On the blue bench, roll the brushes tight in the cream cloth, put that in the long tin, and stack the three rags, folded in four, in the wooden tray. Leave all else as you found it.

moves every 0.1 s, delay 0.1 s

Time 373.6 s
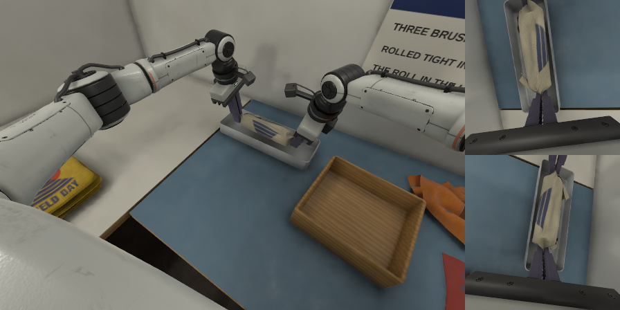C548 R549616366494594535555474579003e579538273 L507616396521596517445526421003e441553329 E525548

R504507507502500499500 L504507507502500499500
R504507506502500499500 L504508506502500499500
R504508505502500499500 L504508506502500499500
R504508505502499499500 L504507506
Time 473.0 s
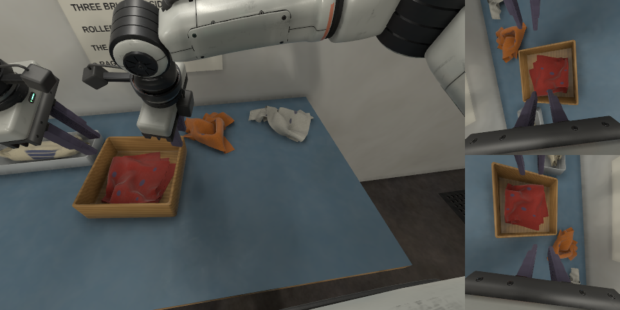C550 R471588340492592538515463592028e550514310 L423586332510594532509532406028e371539252 E490550

R522498520505505501500e518498500 L509496512
L502499505501499500503
L499500501
R499500500
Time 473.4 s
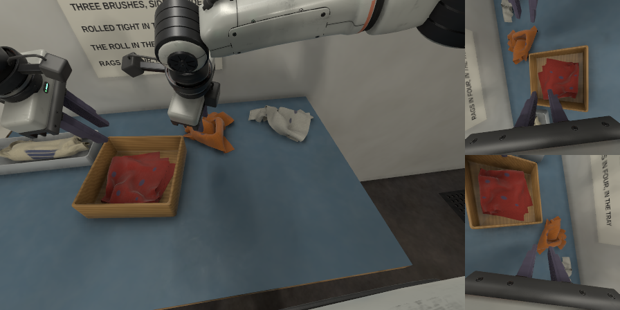C550 R480587349494588546523456587028e558513310 L427584337509592538512537408028e373539255 E490550

hold
hold
hold
R508509506496501500503 L505515513496502503495
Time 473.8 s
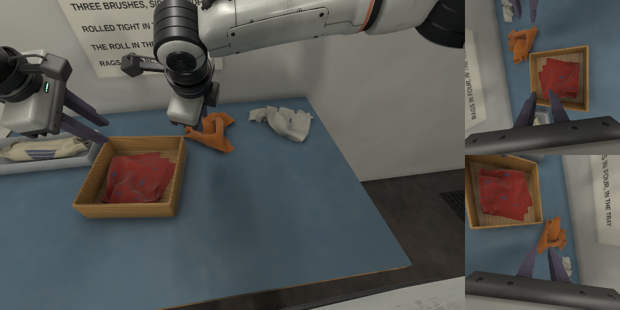C550 R480587349494588546523456587028e558513310 L427584337509592538512537408031e373539255 E490550

R515518512491501500500 L510530526492503506500e524502536
R518523516488501499500 L513535529490503507500
R516521514489501499500 L511532526492503506500
R513519512490501499500 L508530521494503505495
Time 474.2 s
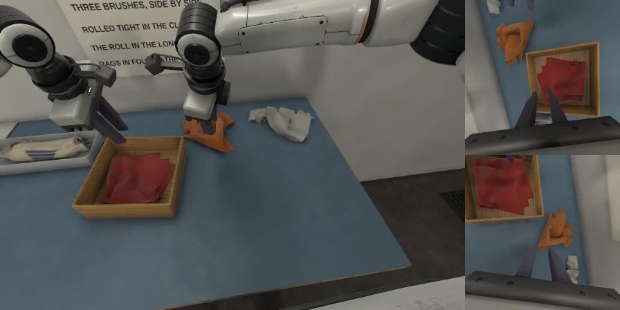C550 R487595354496594534524468592031e561518311 L431597347503596527505526404026e382541267 E490550

R512519512491501499500 L506529518495502503500
R510520512491501499500 L505528515496501501495
R509519512492501499500 L505526512497500500500
R508518511492501499500 L504525510498500500495
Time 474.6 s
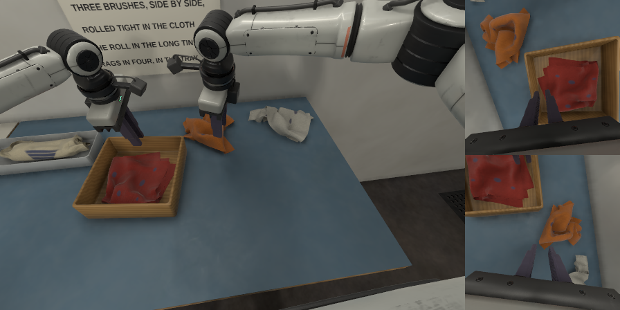C550 R492604359497598519525482595031e561526313 L434609355500598518502518402016e393545278 E490550

R507518511492501499500 L503524509498500500500
R506518511493501499500 L503524508498500500497
R506518511493501499500 L502522506
R504518511493500499500 L501521504499500500497
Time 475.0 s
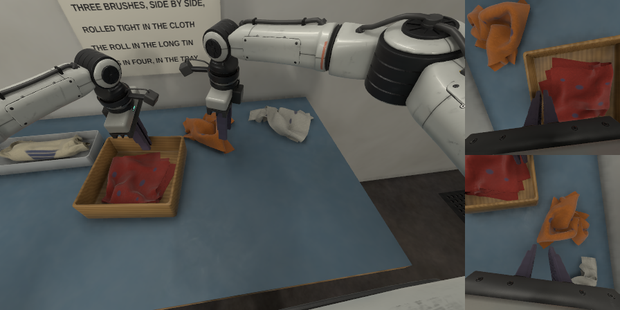C550 R495612364499600507527493596031e556533314 L435620358500599515502515401006e400550282 E490550

R503516509494500499500 L501518503
R501509505 L501511502
hold
R501499501
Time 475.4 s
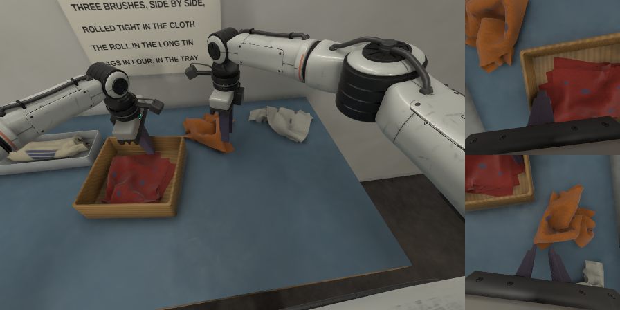C550 R496617367500600500527500596031e547539313 L436627360500599514502514401000e403553283 E490550

R501500501
L499500500
hold
L500502499
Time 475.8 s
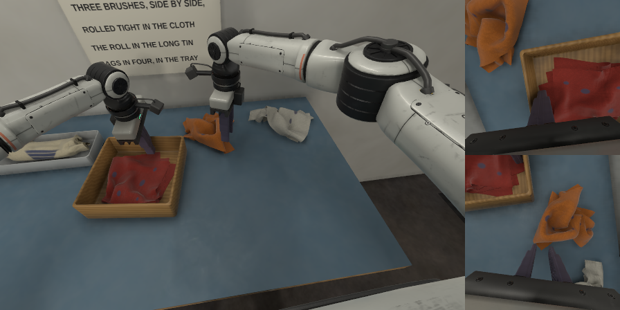C550 R496617367500600500527500596031e548539313 L436626360500599514502514401000e403553283 E490550

L500505499
L499508499
L498509499
L499506499
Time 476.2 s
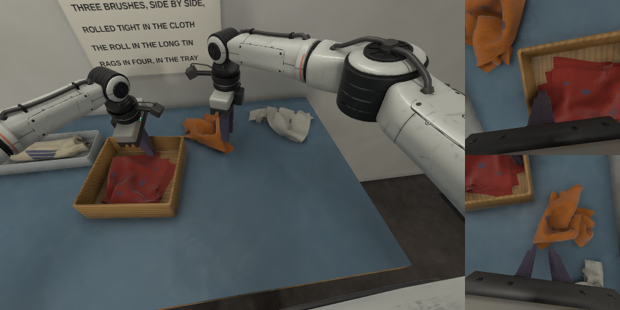C550 R496617367500600500527500596031e548539313 L435629359500599514502514401000e403554282 E490550

L500503500
L500502500
hold
hold
L505502500500501501500e503497503
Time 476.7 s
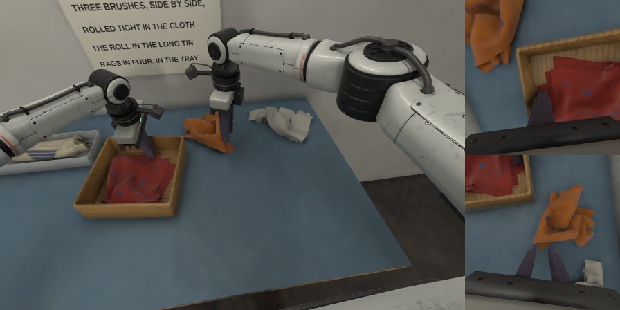C550 R496617367500600500527500596031e548539313 L435630359500599514502514401000e403555282 E490550

L511502499500503501500
L514502499500504500500
L513502499499504500500
L513501499499504501500
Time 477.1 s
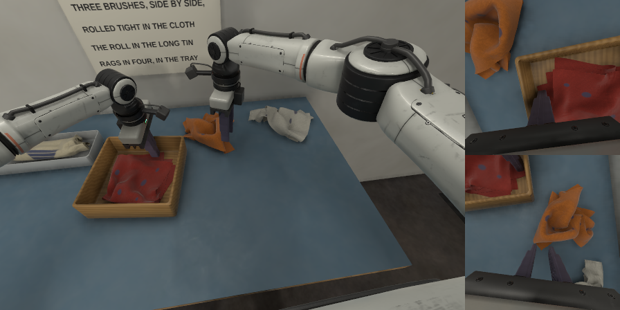C550 R496617367500600500527500596031e548539313 L439630359500599514498514401000e404554283 E490550

L513501499500504501500
L508501499
hold
hold
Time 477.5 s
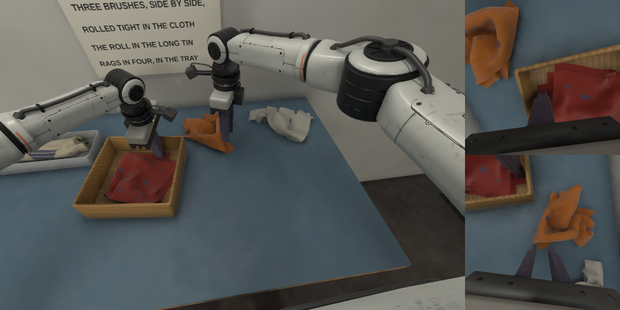C550 R496617367500600500527500596031e548539313 L443629359499599514493514401000e407554284 E490550

hold
L501499500
L501496499
L501492499
L501489499
L500486498500499500500
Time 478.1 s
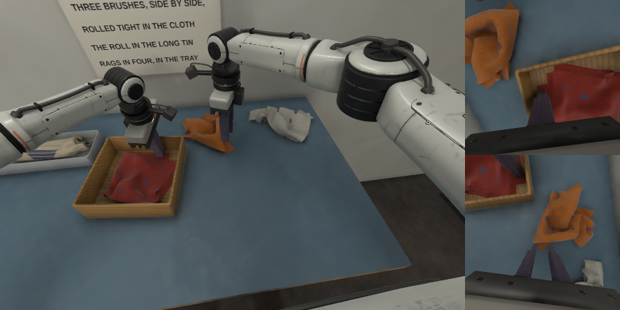C550 R496617367500600500527500596031e548539313 L443628358499599514493514401000e406553284 E490550

L499484498501498499500
L498481498502497499500
L497478497503497500500
L497474497504496500500
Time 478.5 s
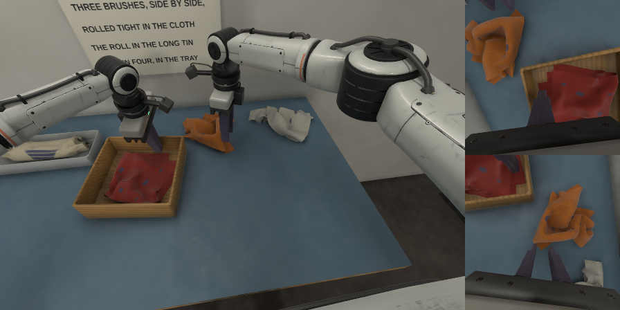C550 R496617367500600500527500596031e548539313 L443621357500599516496516401000e403550283 E490550

L498474496504495499500
L498483497e492491496
Le498493500
hold
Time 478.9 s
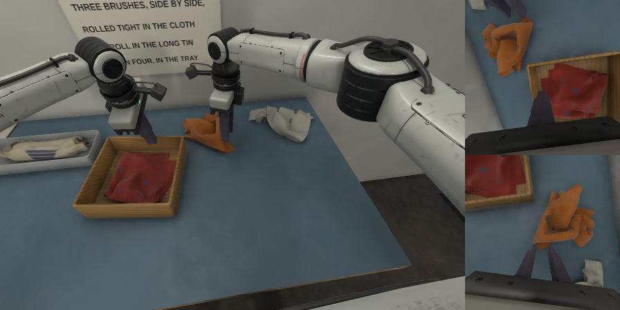C550 R496617367500600500527500596031e548539313 L442611356499598521502521402000e398546281 E490550

hold
R502508500500501500500
R505518501500501500497e499507501
R505521501500501500500e499507500
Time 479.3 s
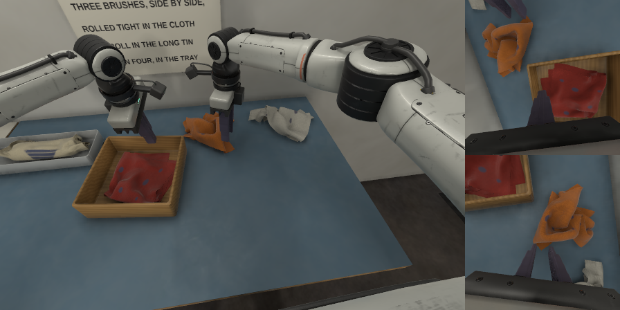C550 R496618367500600500527500596031e548540313 L442610356500598521502521402000e398545281 E490550

R503519500500501500500
R501517500
R500516500
R499514500
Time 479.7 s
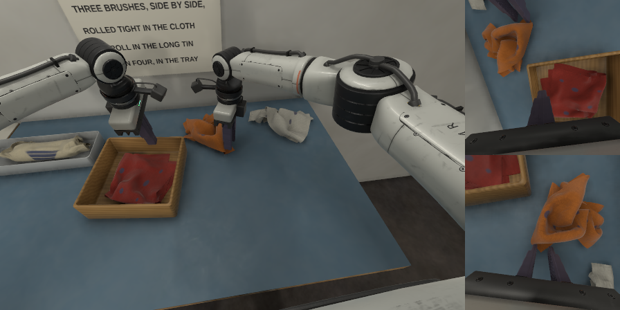C550 R498628368500600500529500596028e547545313 L442611356500598521502521402000e398546281 E490550

R499513499
R499507500
hold
hold
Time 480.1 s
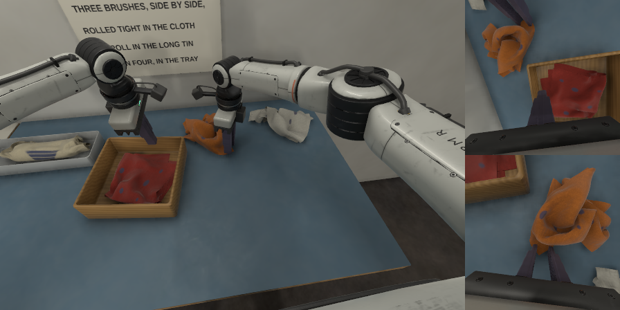C550 R498632368500600500529500596028e546547312 L442611356500598521502521402000e398546281 E490550

hold
R500503500500500500496
hold
R500503500500500499496
hold
R501503500500500500497
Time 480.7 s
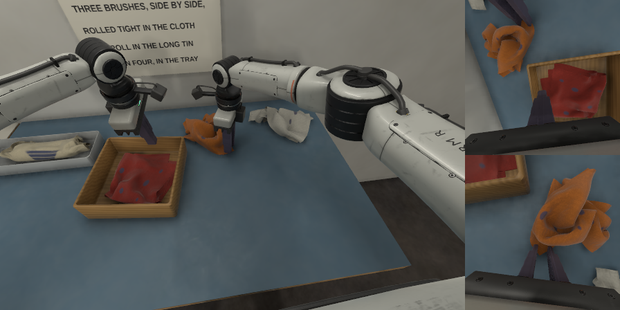C550 R497632368500600500528500596024e545547312 L442611356500598521502521402000e398546281 E490550

hold
hold
R501503500500501499497
hold
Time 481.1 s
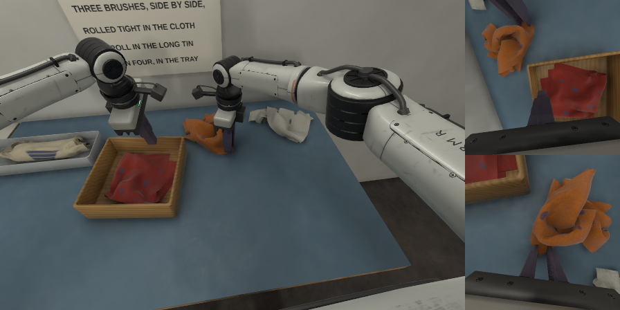C550 R498632368499600500528501596019e545547312 L442611356500598521502521402000e398546281 E490550

hold
R501503500501500500496
hold
R501503500500500499500
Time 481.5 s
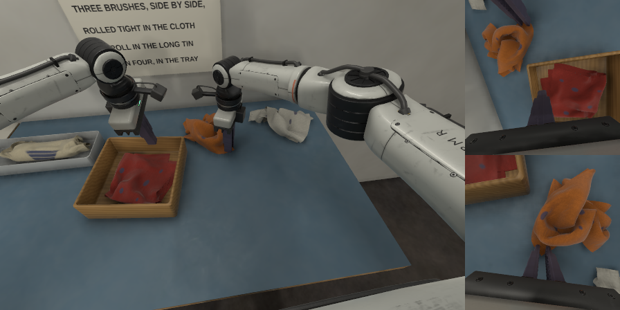C550 R497632368499600500529500596015e546547312 L442611356500598521502521402000e398546281 E490550

hold
R501503500500500499496
hold
R501503500500500500500
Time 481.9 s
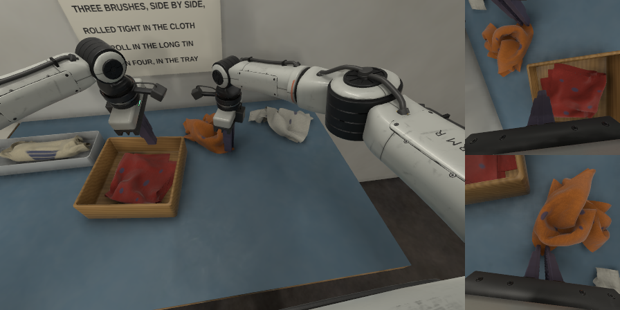C550 R497632368500600500529500596011e545547312 L442611356500598521502521402000e398546281 E490550

hold
hold
hold
R501503500500500499497
hold
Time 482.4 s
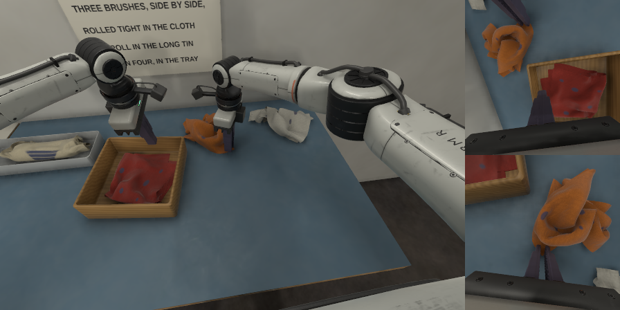C550 R497632368499600500529500596011e546547312 L442611356500598521502521402000e398546281 E490550

hold
hold
R501503500500500500497
hold
